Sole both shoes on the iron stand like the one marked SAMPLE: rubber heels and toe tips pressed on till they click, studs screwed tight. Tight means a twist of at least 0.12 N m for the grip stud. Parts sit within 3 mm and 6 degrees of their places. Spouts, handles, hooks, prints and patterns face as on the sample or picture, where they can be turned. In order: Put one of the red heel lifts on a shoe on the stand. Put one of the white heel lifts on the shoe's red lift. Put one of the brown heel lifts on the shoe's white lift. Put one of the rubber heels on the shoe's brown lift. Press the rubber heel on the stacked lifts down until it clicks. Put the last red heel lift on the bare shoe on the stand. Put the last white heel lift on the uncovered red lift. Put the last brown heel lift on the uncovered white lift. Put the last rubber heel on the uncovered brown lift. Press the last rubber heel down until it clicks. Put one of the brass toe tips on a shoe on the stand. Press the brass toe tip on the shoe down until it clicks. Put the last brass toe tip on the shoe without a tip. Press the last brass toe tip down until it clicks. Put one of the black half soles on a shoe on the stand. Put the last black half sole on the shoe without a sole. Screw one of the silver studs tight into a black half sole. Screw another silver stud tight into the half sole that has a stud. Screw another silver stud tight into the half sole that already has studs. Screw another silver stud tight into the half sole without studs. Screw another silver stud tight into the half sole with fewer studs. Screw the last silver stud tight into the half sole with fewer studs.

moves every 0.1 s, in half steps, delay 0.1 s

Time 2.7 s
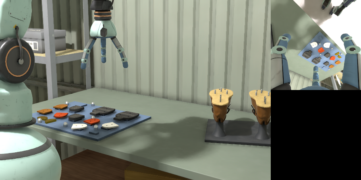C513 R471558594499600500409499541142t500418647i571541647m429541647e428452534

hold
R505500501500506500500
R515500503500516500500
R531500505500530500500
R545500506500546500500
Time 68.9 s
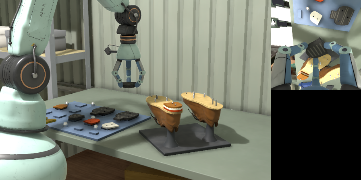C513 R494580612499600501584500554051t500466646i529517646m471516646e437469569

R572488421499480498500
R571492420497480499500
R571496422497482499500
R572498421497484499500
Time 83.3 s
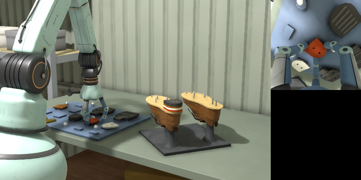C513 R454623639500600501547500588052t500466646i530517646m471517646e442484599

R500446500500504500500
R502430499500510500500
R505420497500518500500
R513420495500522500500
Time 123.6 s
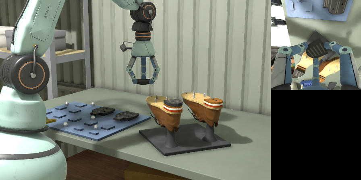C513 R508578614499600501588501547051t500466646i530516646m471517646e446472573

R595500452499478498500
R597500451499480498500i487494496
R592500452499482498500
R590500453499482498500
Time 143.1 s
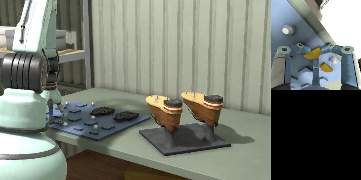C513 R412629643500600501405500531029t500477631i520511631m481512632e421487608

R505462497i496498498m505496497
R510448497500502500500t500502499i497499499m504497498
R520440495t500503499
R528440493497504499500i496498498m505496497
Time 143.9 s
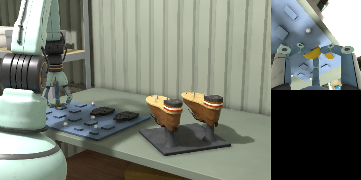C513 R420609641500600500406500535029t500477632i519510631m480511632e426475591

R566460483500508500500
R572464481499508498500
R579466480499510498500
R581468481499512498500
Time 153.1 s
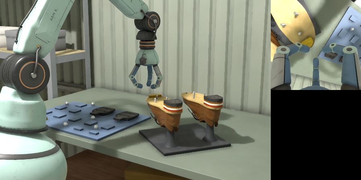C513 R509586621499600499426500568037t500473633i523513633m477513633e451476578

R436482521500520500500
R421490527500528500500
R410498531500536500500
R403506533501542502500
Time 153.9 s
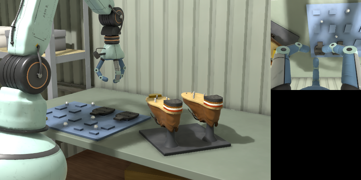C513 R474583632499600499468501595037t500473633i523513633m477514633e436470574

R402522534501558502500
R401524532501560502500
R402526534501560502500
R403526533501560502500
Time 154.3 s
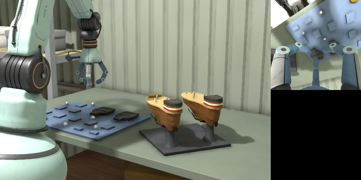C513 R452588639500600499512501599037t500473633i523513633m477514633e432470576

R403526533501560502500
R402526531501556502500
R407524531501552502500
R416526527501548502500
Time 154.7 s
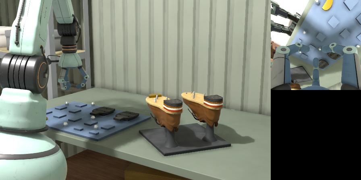C513 R431593646500600499553501585037t500473633i523513633m477514633e428472583

R427526526501540502500
R434532522502534503500
R439538519503530501500
R450540517503526501500
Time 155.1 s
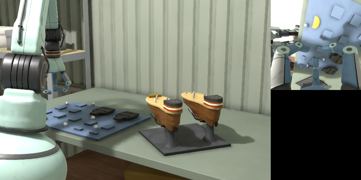C513 R414599652500600499577501564037t500473633i523513633m477514633e423475592

R458544515501524502500
R467552510501522502500
R473556509501518502500
R482554506501512502500
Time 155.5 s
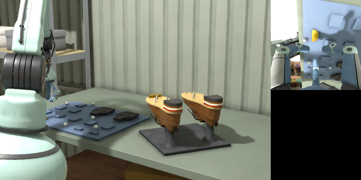C513 R404609655500600500588500548037t500473633i523513633m477514633e419481601

R490548503500506500500
R497534502500504500500
R498520501
hold
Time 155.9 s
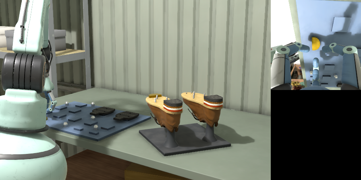C513 R402620656500600500591500542037t500473633i523513633m477514633e416486608

hold
hold
hold
hold
R500512500500496500500
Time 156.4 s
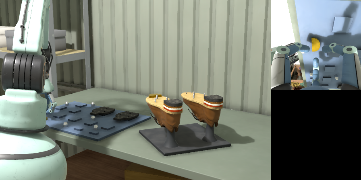C513 R401621656500600500591500542037t500473633i523513633m477514633e416487608

R498522501500494500500
R499532503500494500500
R499536503
R500528500
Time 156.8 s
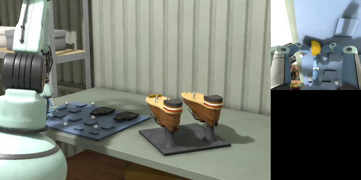C513 R401626656500600500589501545037t500473633i523513633m477514633e416490611

R500514500
R500506500
hold
hold
Rt500505500i496498500m504498500
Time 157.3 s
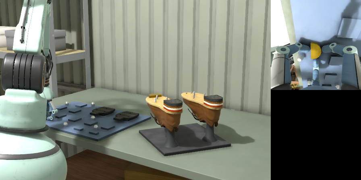C513 R401629656499600500589500545037t500473632i523513632m477514632e416492614

hold
Ri496498500
Rt500500501i496498500m499500500
Rt500500499i498499499m502499499
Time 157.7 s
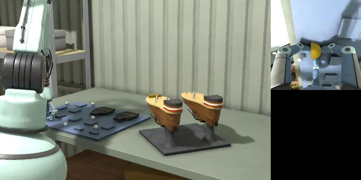C513 R401629656499600500589500545031t500477632i520512632m480512632e416492614

Rt500502498i496497497m505497497
R501502497500500500500t500504497i494496496m508496496
Rt500504498m506496497
R500496500
R500486500t500503499i495497498m504498499
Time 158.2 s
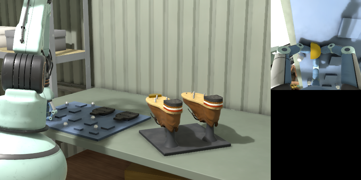C513 R401629656499600500589501546030t500477632i519511632m481511631e416492614

R504468500t500502499i497497498m503499499
R511450498500498500500
R519438496500496500500i496497498
R529438495500494500500t500503498i495497497m504498498
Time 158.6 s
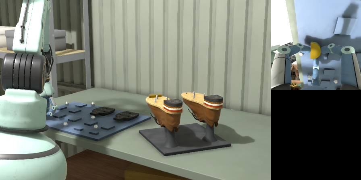C513 R402622656499600500589500546030t500476632i520511632m481511632e417488609

R542442492500492500500t500504498m505498498
R550450490500492500500i494496497m505497498
R560456488499490498500
R572460489499488498500
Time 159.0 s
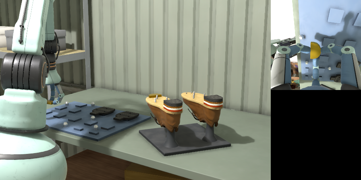C513 R411610654499600501586501551029t500476632i520511632m481511631e422480599

R578466487499488498500
R583472484499486498500
R585478483499486498500
R586478485500484500500
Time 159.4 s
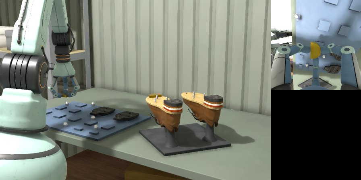C513 R428602651499600500581500559029t500476632i519511632m481511632e428476592

R583478484500484500500
R585476483499484498500
R586478485499482498500
R586478485499480498500
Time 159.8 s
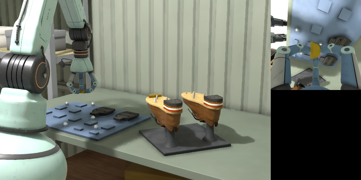C513 R446597648499600501573501568029t500476632i519511632m481511632e433474586

R585478483499482498500i495495496
R583476484499482498500
R583478484499482498500
R584478486499482498500
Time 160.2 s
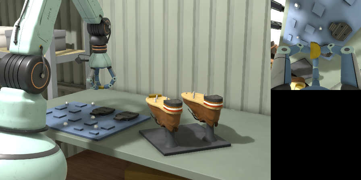C513 R465592644499600500562501578029t500476632i520511632m481511632e438474584

R583478484499482498500
R585478483499482498500
R585480483499482498500
R583482484499482498500
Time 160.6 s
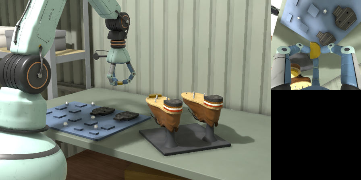C513 R484587641499600500550500586029t500476632i520510632m481510632e443475583

R586482485499482498500
R585484483499482498500
R585488483499484498500
R586490485500484500500
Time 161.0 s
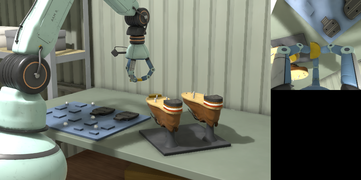C513 R503583637499600500538500593029t500476632i520510632m481510632e450478584

R586492485500486500500
R587494482501486497500
R587496482501486497500
R586500485499488498500
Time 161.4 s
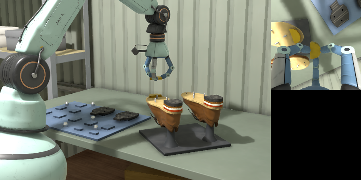C513 R522581634499600500527500596029t500476632i520510632m481510632e460484585

R586504485499490498500
R588508484500490500500
R577512486500492500500
R565520488499494498500
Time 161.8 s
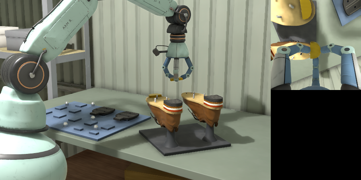C513 R541582630499600500518500598029t500476632i520510632m481510632e472493586

R542522492
R520518495
R506510499502500499500
hold
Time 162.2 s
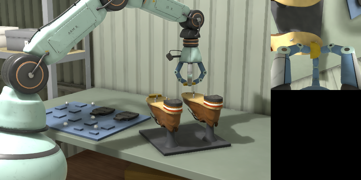C513 R551586628499600500515500599029t500476632i520510632m481510632e479501587

hold
Rt500505497i495494496m503497498
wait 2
R501508502
R499516503498498501500
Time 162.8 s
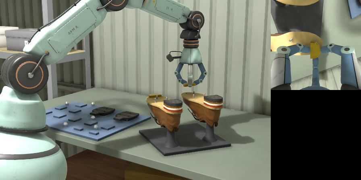C513 R552587628499600500515500599029t500476632i520510632m481510632e479501587

R500524504498496504500
R500526504498496504500
R501518502
R501510502
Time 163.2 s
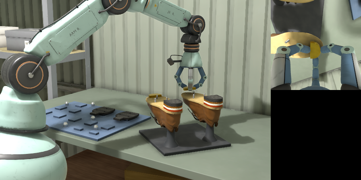C513 R552592629497600499513501599029t500476632i520510632m481510632e481504588

R500506500
R500508500
R500506500
R500506500498500501500
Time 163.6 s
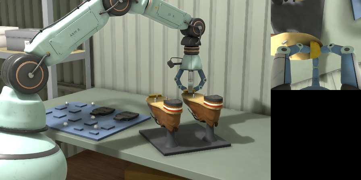C513 R552594629497600499513502599029t500476632i520510632m481510632e481505589

hold
hold
hold
Rt500503498i498497498m501499499
Rt500499500i500499500m501500500
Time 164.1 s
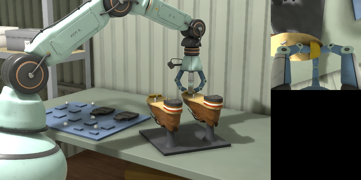C513 R552594629497600498513502599029t500476632i520510632m481510632e482506589

Rt500498500i502501500m498501500
Rt500497500i503502500m497502500
Rm498501500
Rm498501500
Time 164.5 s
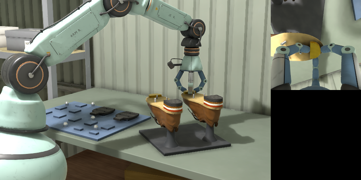C513 R552594629497600498513502599033t500474632i521511632m479511632e482506589

Ri501501500m499501500
Ri501501500
R500496500m499501501
R500490500t500501501m499501501
R499484503i500501501
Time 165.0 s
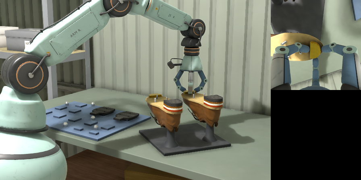C513 R552594629497600498513502599037t500472632i523512632m477512632e482506589

R500484507
R498488513
R498494520
R498498520
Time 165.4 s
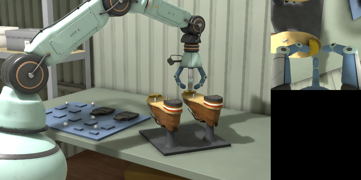C513 R551591631497600498513502599037t500473633i524513633m477513633e481505589

R498502517
R499500510
hold
R500500500
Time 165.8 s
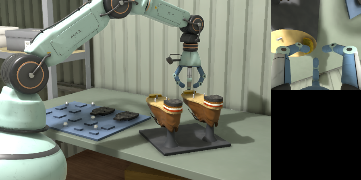C513 R551591634497600498513502599037t500473633i523513633m477513633e481507591

hold
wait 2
R500504500
R500510500
R500518500
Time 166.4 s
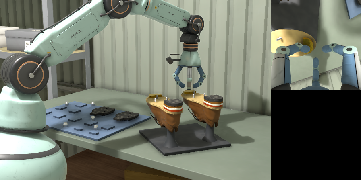C513 R551591634497600498513502599037t500473633i523513633m477513633e482507591

R500520500
R500524500
R499530503t500498502
R500532504
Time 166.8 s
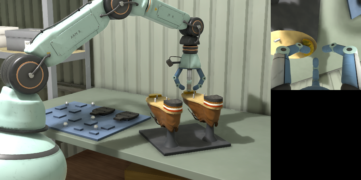C513 R551593634497600498513503599036t500475630i523513633m477513633e482508591

R500534504t500497505
Rt500496508
Rt500496510
R501520506t500495511
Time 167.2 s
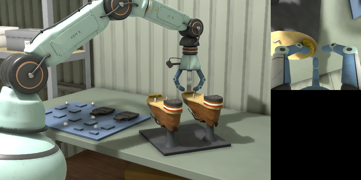C513 R551594633498600497513504599036t500475627i523513633m477513633e482509592

R501510506
R501502506t500494510
R499494503t500494508
R498492501
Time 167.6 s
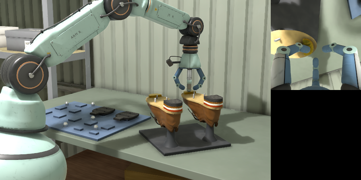C513 R551593634497600497513504599037t500474633i523513633m477513633e482508592

R500492500503500501500
R501494497t500497501
Rt500499499
Rt500503495
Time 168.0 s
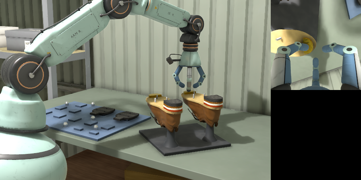C513 R551591634497600498513502599040t500469639i523513633m477513633e482507591

Rt500504495
hold
hold
R500488500
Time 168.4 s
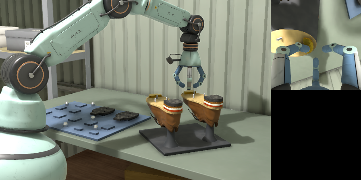C513 R551591634497600498513502599038t500473633i523513633m477513633e481507591

R500476500
R500460500
R500452500
R500460500
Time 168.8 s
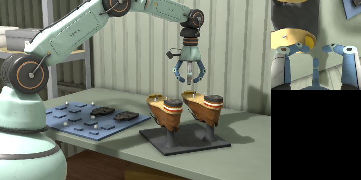C513 R551584634497600498513502599038t500473633i523513633m477513633e481506591

R500476500
hold
R500498500
hold
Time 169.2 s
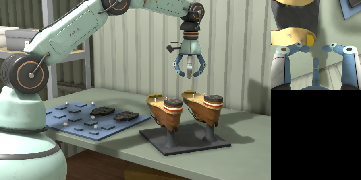C513 R551579634497600498513502599038t500473633i523513633m477513633e480505590

hold
Rm500501500
Rt500494505i505503505m494504505
Rt500479513i520512514m480512514
Rt500458515i532519515m467519515
Rt500455509i538522509m463522509
Rt500468501i527516501m473515502
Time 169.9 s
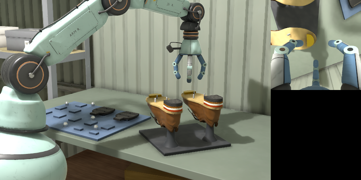C513 R551579634497600498513502599094t500443648i547527648m453527648e480505590

Rt500483497i518510497m482510498
hold
hold
Ri502501500
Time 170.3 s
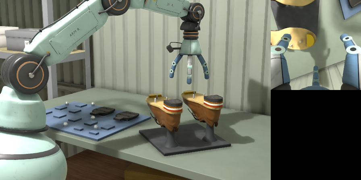C513 R551579634497600498513502599142t500419647i570540647m430540647e480505590

hold
R498498501t500506501i494497501m505497500
R491492505t500513500i489494500m510494500
R482488508m510495500
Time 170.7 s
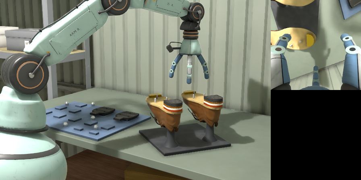C513 R551579634497600498513502599141t500421647i568539647m432539647e480504590

R464492518500502500500t500509499i492495499m509495499
R447500528500506500500t500506500i491495500m509495500
R429510536500512500500t500505500i491494500m509495500
R416518542500518500500t500505500i496498500m504498500
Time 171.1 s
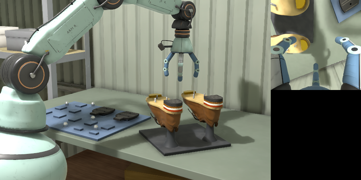C513 R542578639497600498516502599114t500434647i556532647m444532647e475500591

R410522545500524500500t500506500i496498500m503498500
R410524545500530500500t500498500i497498500m503498500
R412526544502532499500t500501501i491495500m509495500
R412528544502534499500t500503500i499499500m501499500
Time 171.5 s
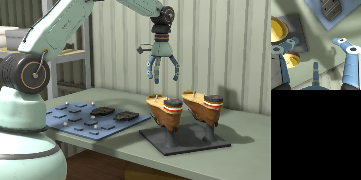C513 R522583649497600499536502593104t500437647i551529647m449529647e465493594

R414526543500536500500t500504500i498499500m502499500
R417526541500534500500t500503500i503502500m497502500
R419524540502534499500t500501500
R419524540502536499500
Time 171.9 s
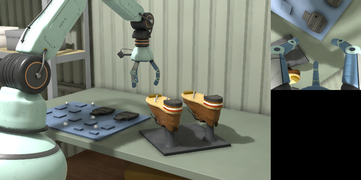C513 R503589658498600499559502581098t500441647i549528647m451528647e457489597

R417524541502536499500
R417526543500536500500
R416528542501534502500
R421528539503530501500
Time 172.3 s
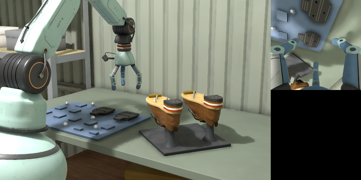C513 R485595667499600499579501562100t500441647i550529647m450529647e450489601

R431528533503526501500
R441530529500522500500
R449536527500518500500
R456540523503514501500
